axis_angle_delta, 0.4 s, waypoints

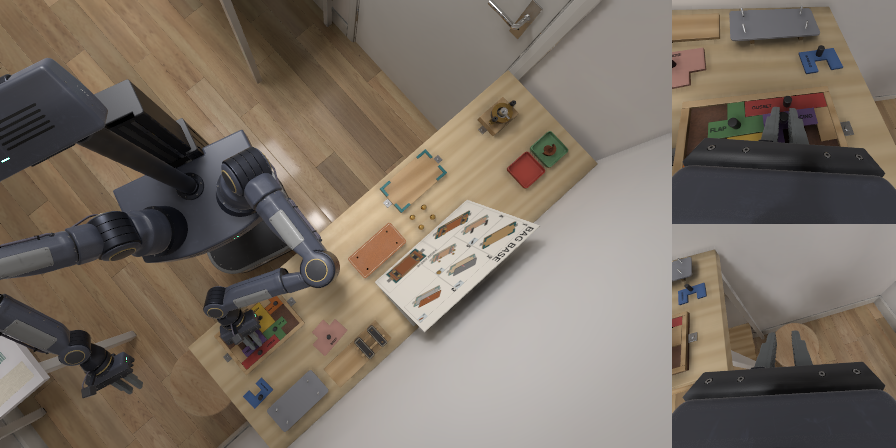R 458 -382 113, 74 2 -67, 3 -100 0, 21. L 514 -32 38, 74 2 -67, 3 -100 0, 12. Base. Camera 391 305 1256, -9 5 -100, 45 90 1

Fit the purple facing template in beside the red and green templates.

right position: 0.0 0.0 0.0
left position: 0.1 -0.1 -0.4; rotation: 0.06 0.35 -0.94 0.5; gripper: 0.0
base: 0.0 -0.1 -0.1
